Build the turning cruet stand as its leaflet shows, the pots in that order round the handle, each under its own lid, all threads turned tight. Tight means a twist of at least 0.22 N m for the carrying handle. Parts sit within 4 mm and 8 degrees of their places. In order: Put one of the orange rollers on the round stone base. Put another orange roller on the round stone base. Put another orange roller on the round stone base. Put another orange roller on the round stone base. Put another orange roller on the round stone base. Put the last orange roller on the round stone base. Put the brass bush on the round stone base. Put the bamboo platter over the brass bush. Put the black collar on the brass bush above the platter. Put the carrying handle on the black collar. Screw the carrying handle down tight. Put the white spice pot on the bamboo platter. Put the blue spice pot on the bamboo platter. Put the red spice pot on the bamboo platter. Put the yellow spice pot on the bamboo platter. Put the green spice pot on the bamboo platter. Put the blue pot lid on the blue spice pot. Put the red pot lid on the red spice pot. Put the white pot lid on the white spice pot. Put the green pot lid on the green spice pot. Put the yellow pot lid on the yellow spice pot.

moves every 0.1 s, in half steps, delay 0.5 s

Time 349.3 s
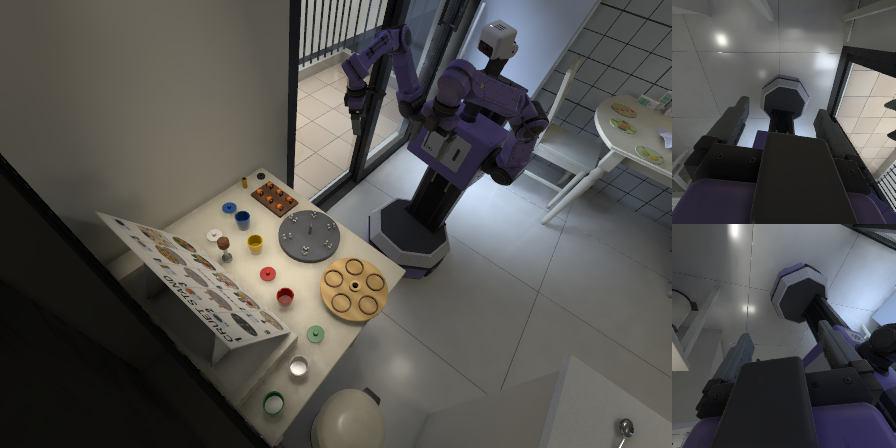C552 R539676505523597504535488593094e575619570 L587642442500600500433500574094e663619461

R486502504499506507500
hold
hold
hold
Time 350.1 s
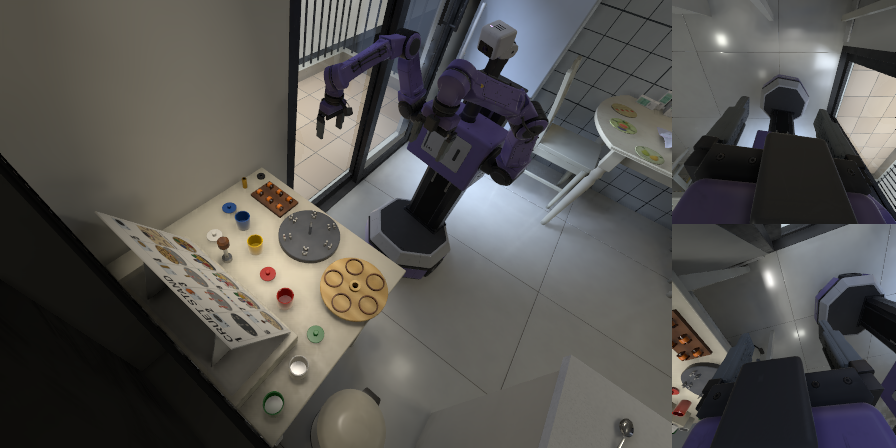C552 R517685507500600500569500572094e579617562 L587642442500600500433500575094e663619461

B536500508
B547500511
B556501513
B562501514
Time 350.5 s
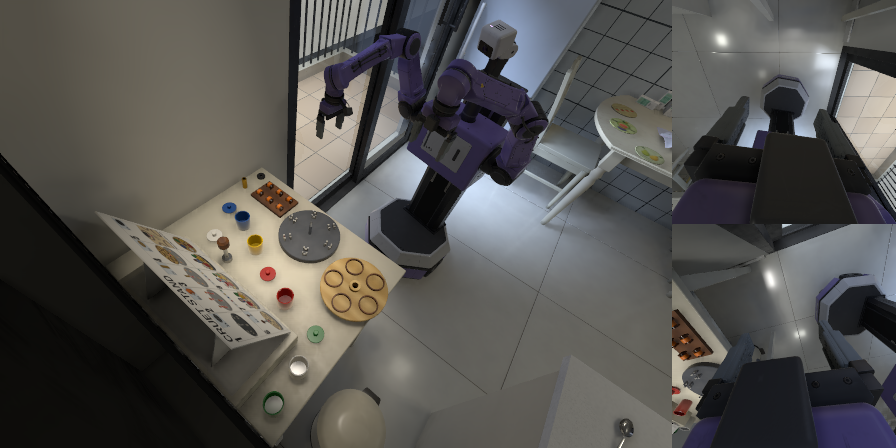C552 R516684506500600500569500572094e578617561 L587642441500600500433500574094e661619460

B566501514
B567501513
B565501514
B561501513
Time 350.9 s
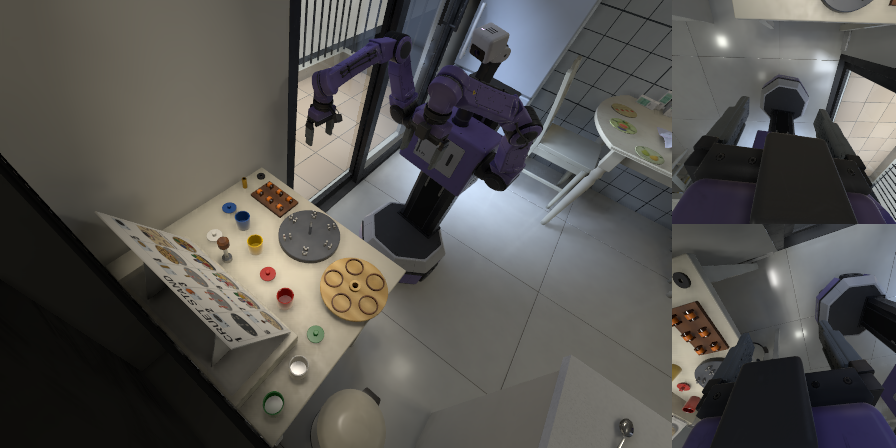C552 R503685489500600500567500574094e564617546 L575642426500600500431500572094e650619447

B555501512
B547500510
B537500507
B525500505
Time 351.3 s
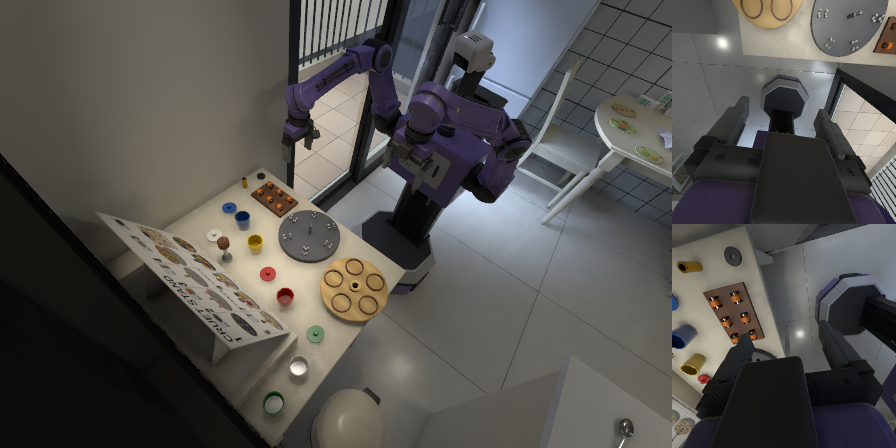C552 R485685464500600500564500577094e544617523 L560643403500600500428500569094e634619428

B512500503
hold
hold
hold
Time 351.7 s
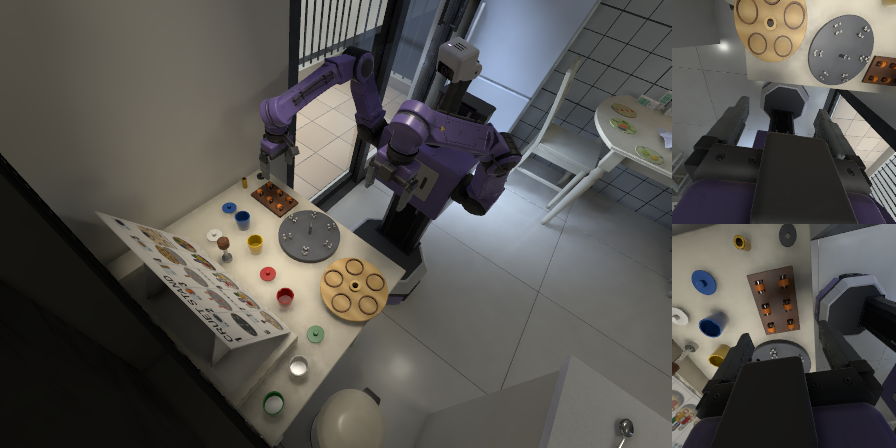C552 R472685444500600500561500579094e529617506 L549643386500600500426500567094e622619413

hold
hold
hold
hold
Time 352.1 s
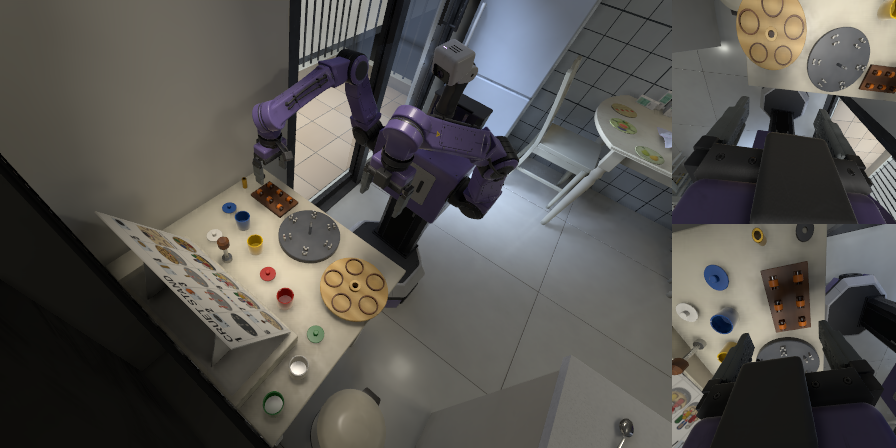C552 R471685442500600500561500579094e527617503 L548642384500600500426500567094e620619411

R498510509500500500460
R494526519500500500460
R489552541500500500460
R485576561500502500474
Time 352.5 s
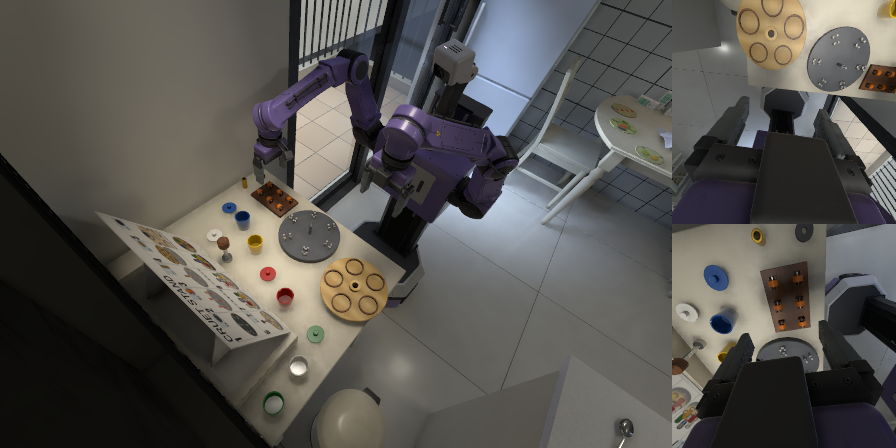C552 R471685442500600500561500579094e527617503 L547642384500600500426500567094e620619411

R480594572
R481600574
R484588558e477508527
R490568539
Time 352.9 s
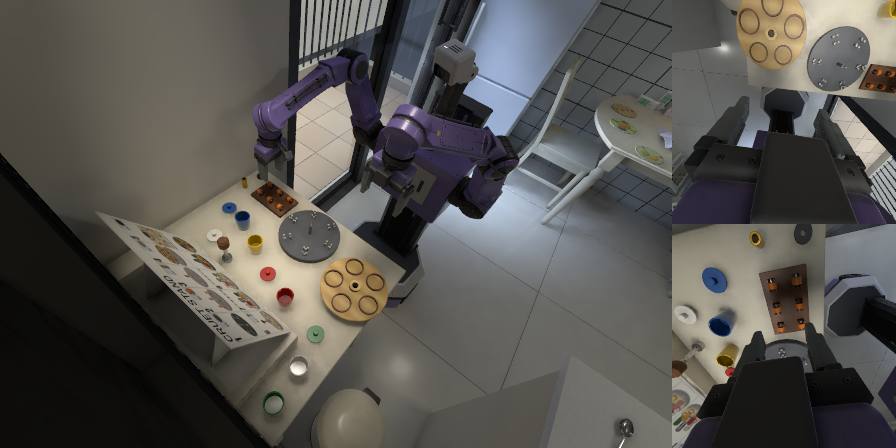C552 R470688444500600500561500579049e527617504 L547642384500600500426500567094e620619411

R496542520
hold
hold
hold
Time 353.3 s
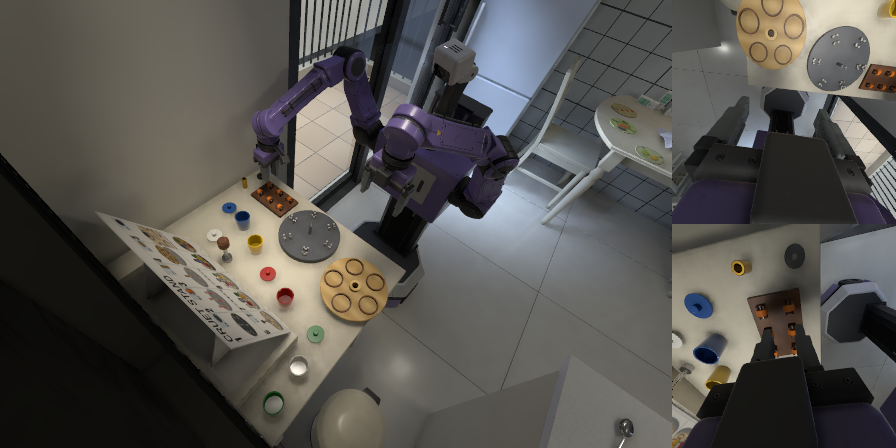C552 R467702455500600500562500579032e524618509 L547642384500600500426500567094e620619411

hold
R499516502
R499530502
R499542502
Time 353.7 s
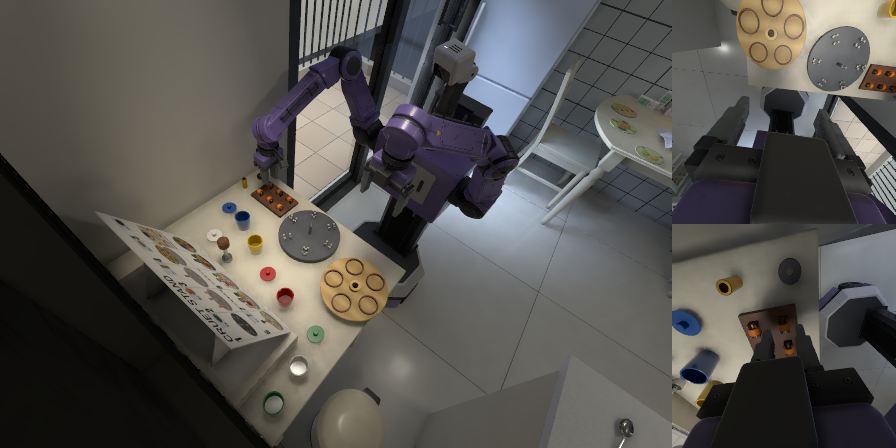C552 R466708457500600500562500579032e522619510 L547642384500600500426500567094e620619411

R499542502
R499534502
R500522500
R500512500
R501506498498500499468
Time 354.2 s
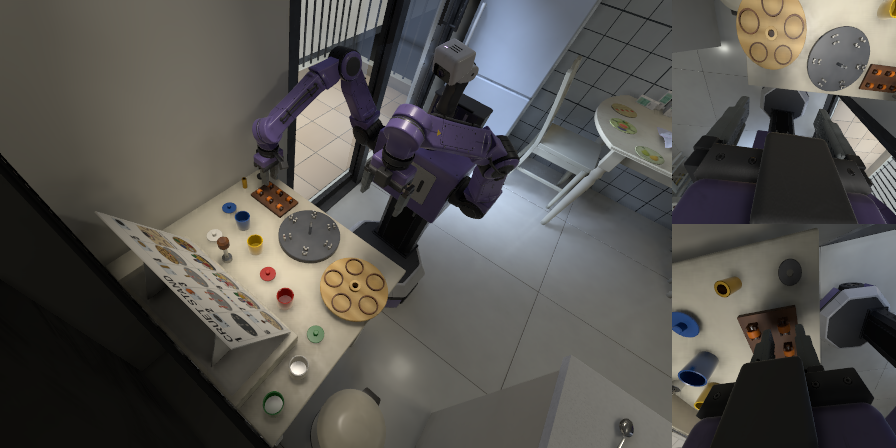C552 R466710457500600500562500579032e521619509 L548642384500600500426500567094e620619411

hold
hold
R500502500500500500500
R500500500
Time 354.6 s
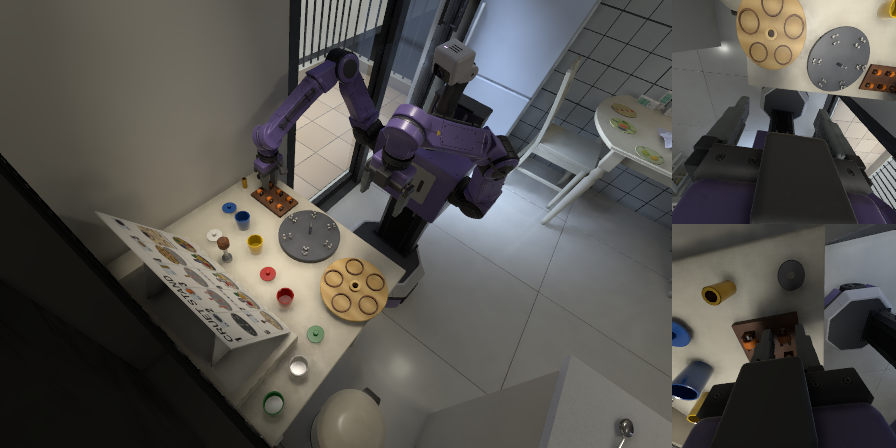C552 R466715458500600500562500579032e519620508 L547642384500600500426500567094e620619411

R502494501
R502484501
R500464500
R504446495
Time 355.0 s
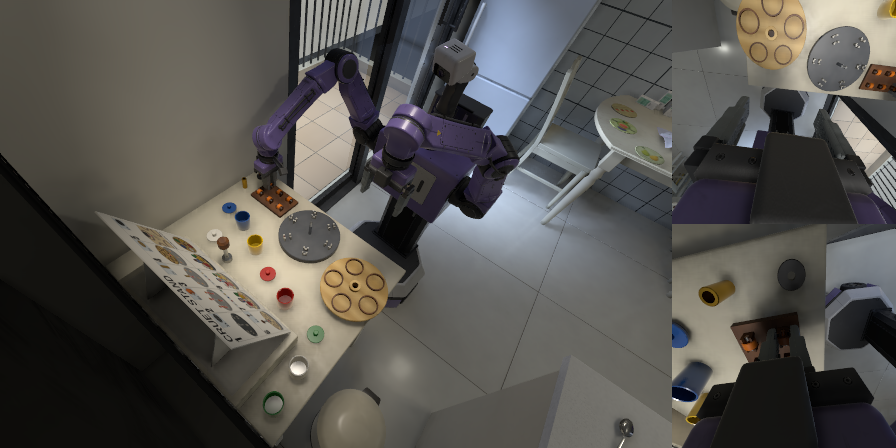C552 R466716458500600500562500579019e519620508 L548642384500600500426500567094e620619411

R516438472
R534440442e526488482
R554454409e527492460
R569468386e528496443
R580484371e529502427
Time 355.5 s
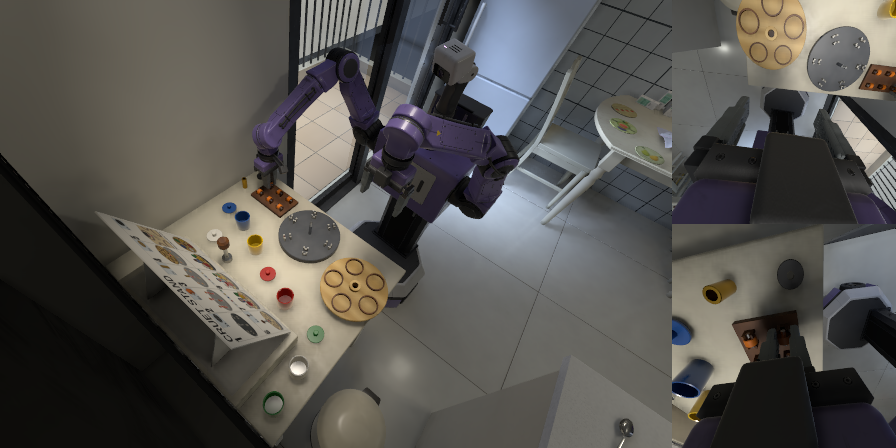C552 R466712458500600500562500579019e521619509 L547642384500600500426500567094e620619411

R584494366e527508420
R584506366e524514417
R577516374
R561528402
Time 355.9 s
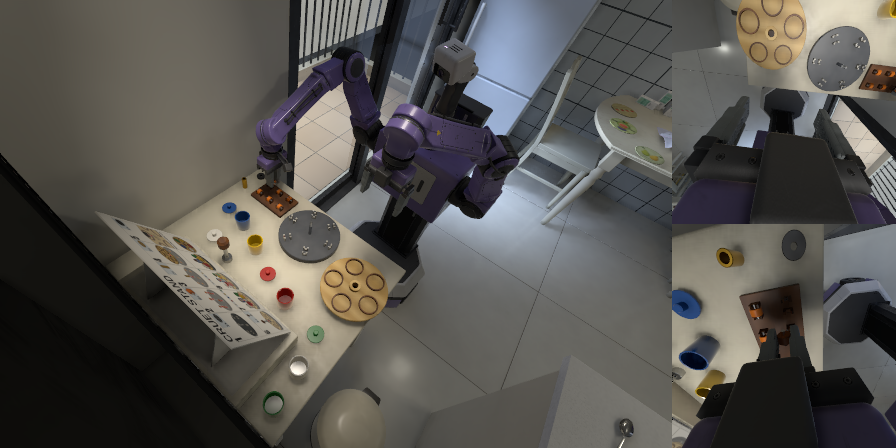C552 R473704447500600500562500579019e525618504 L547642384500600500426500567094e620619411

R541534435
R522528466
hold
hold
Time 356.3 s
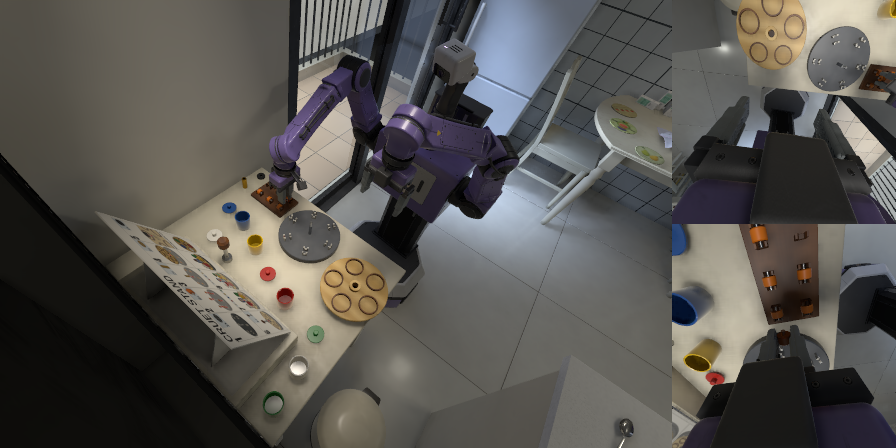C552 R485704427500600501562500579019e530619491 L547642384500600500426500567094e620619411

hold
hold
hold
hold
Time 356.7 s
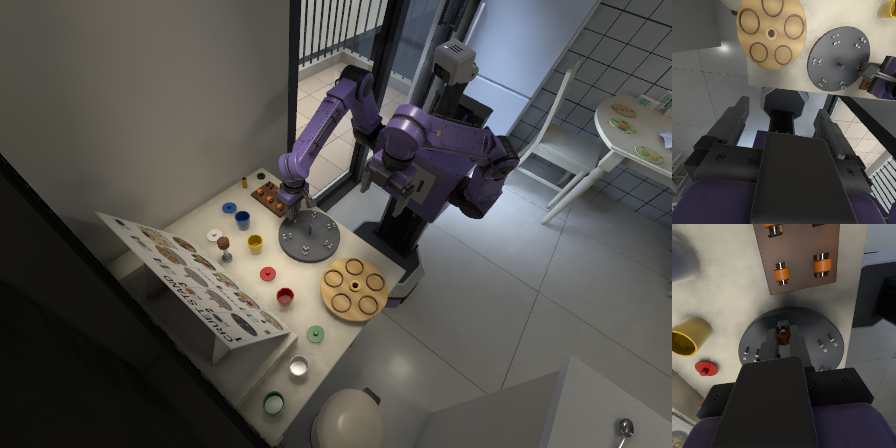C552 R491708418500600500562500579019e531622485 L547642384500600500426500567094e620619411

R499504502
R499508502
R500514503
R500514500
R500516500
R500514500
R500514500
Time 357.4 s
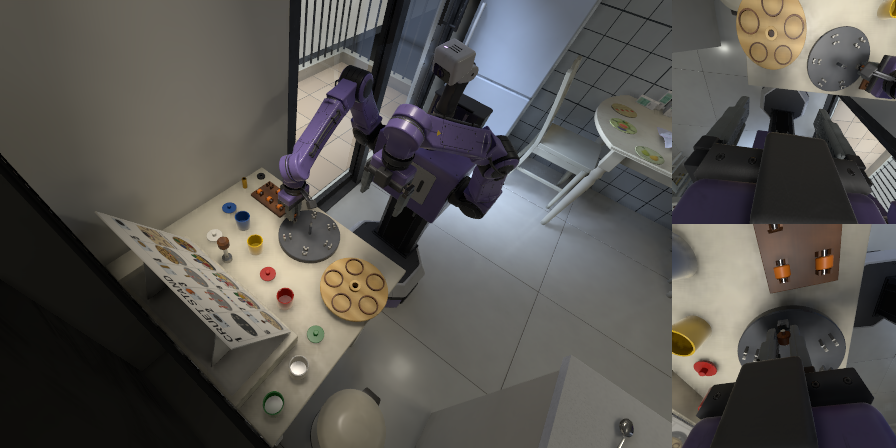C552 R491708418500600500562500579019e531622485 L547642384500600500426500567094e620619411

R500514500
hold
hold
hold
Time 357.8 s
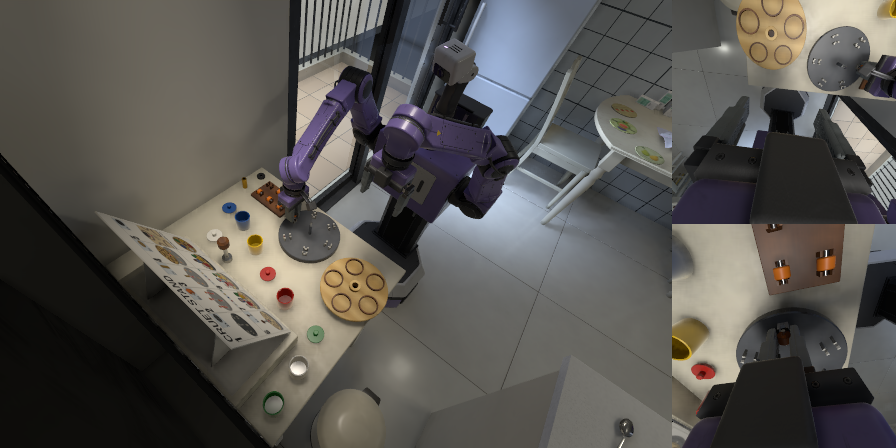C552 R491711418500600500562500579019e530622484 L547642384500600500426500567094e620619411

hold
R500502500
R500504500500500500511
hold
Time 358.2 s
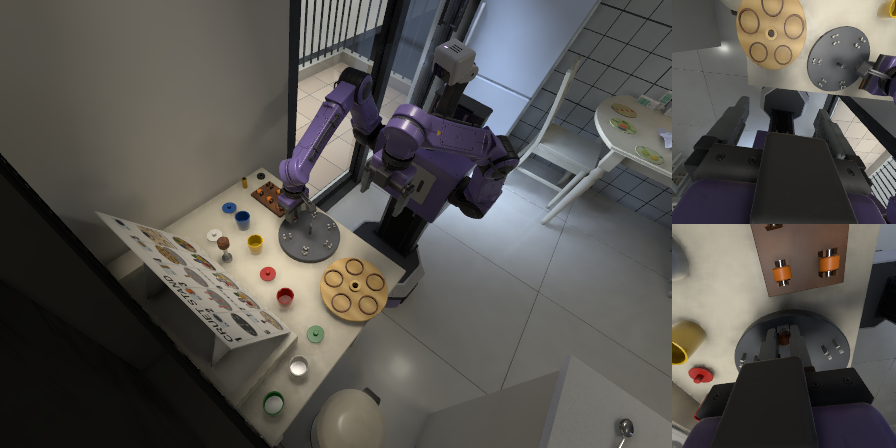C552 R491713418500600500562500579019e530623484 L547642384500600500426500567094e620619411

hold
hold
R502496501
R502478501
R497458503
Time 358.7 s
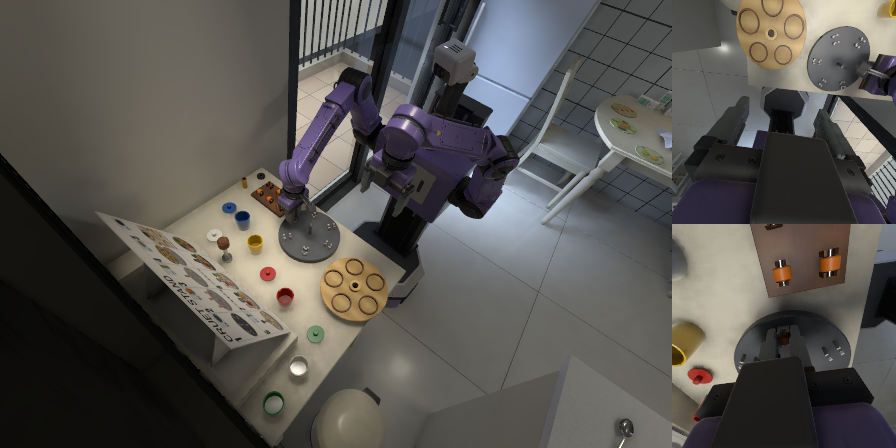C552 R491713418500600500562500579030e530623484 L547642384500600500426500567094e620619411

R477446520
R455446543500500500503
R427458569
R409470588e460496558
R394484599
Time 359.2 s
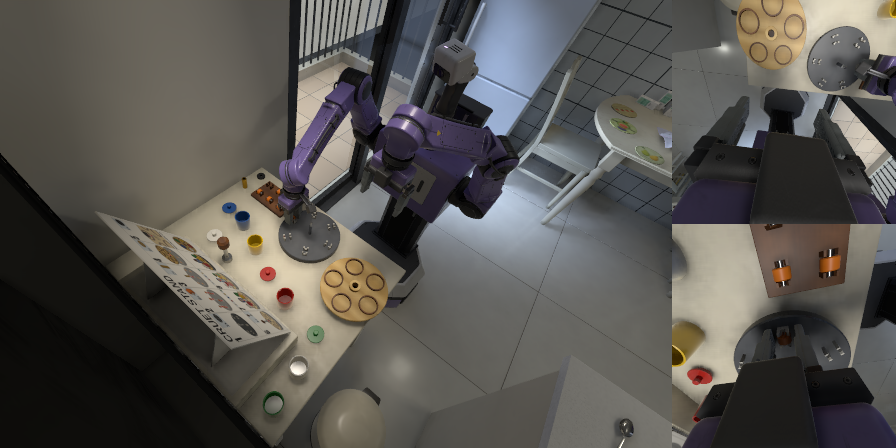C552 R491712418500600500562500579030e530622484 L547642384500600500426500567094e620619411

R390494603
R391506602
R399516595
R423526574
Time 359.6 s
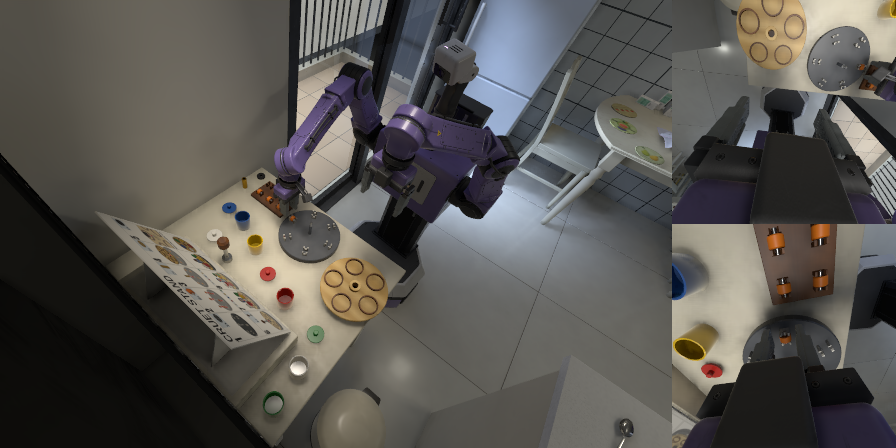C552 R484704425500600500562500579033e528620491 L548642384500600500426500567094e621619411

R450532549
R475526526
R488514511
hold
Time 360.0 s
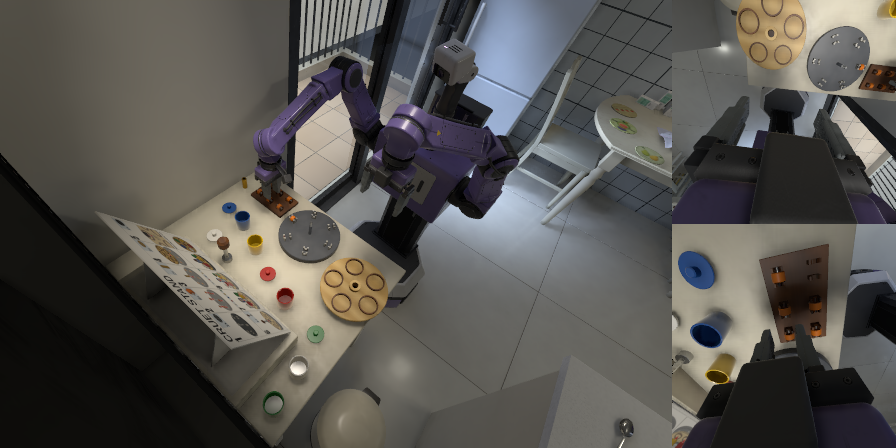C552 R467703440501600499562500579033e520622499 L547642384500600500426500567094e620619411

hold
hold
hold
R500516500
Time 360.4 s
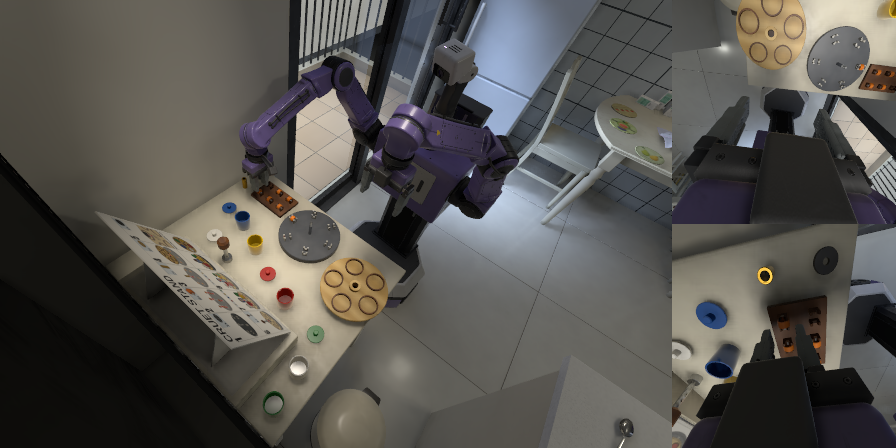C552 R458708448501600500562500579033e516624501 L547642384500600500426500567094e620619411

R500530500e490508499
R500542500e487510497
R500542500e487510497
R501532498e490506497
R500522500e494504498
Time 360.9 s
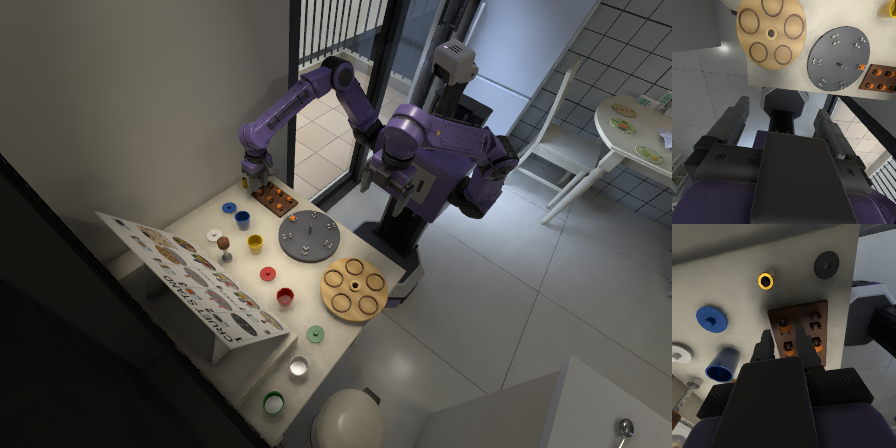C552 R458708448500600500562500579033e516624501 L547642384500600500426500567094e620619411

Re497502497
R502506501500500500467
hold
hold
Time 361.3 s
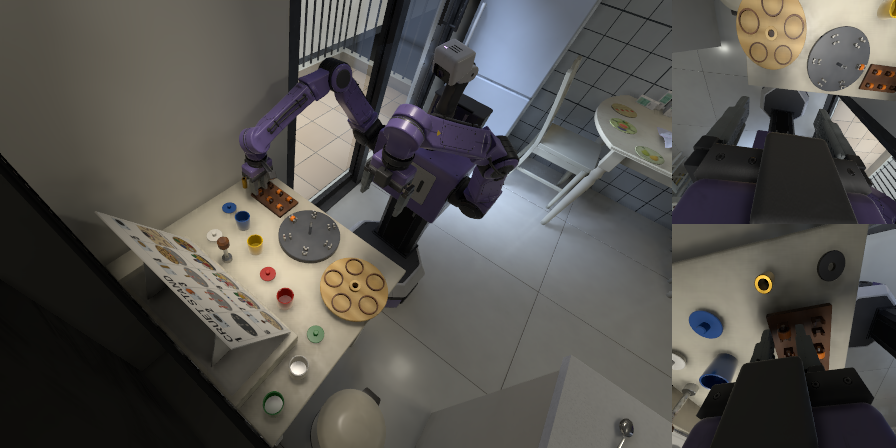C552 R458714448500600500562500579033e514625500 L547642384500600500426500567094e620619411

hold
hold
R500494500
R500484500
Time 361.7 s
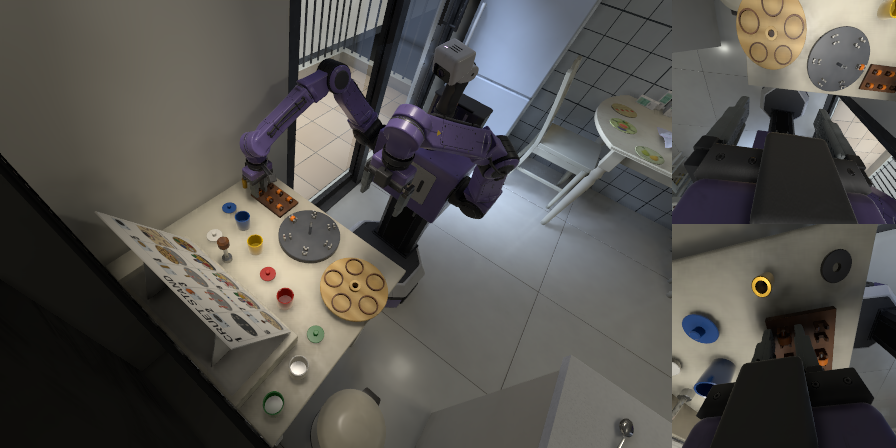C552 R458716448500600500562500579019e514626500 L547642384500600500426500567094e621619411

R500462500
R504446498500498500500
R519440490500478500500
R537444482500456500500
R558458473500432500500e515486529
R570468468500416500500e511488533
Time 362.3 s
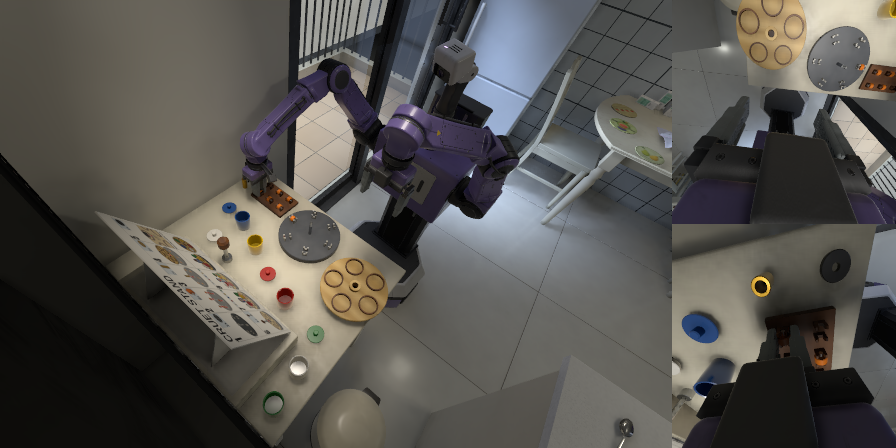C552 R458715448500600500562500579019e514625500 L547642384500600500426500567094e621619411

R580478466500406500500e507492532
R582484463500404500500e502494528
R582490463500402500500e498498524
R584494461500402500500e494502519
